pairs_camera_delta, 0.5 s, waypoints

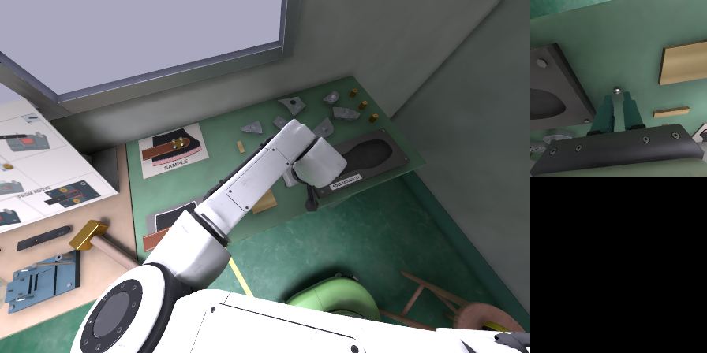R 83 0 567, -11 11 99, -93 35 -14, 20. Base. Head -22 67. Camera 552, 0 -39 -92

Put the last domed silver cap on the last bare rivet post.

position x=+0 y=+5 z=+11 grip=-20 | base forward=+0 left=+0 turn_left=+0.0 | head pan=+0.1 tilt=+0.0
